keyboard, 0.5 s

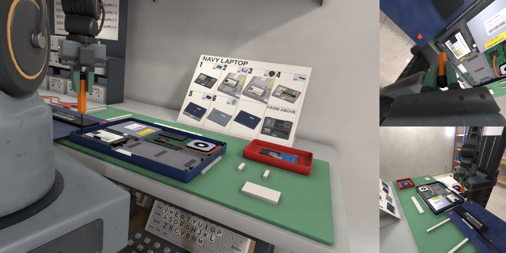R -252 103 620, 0 100 0, 82 0 57, 18. Base. Camera 257, 3 27 96, 99 -12 0

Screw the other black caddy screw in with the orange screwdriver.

> d1 w4 q64 x9
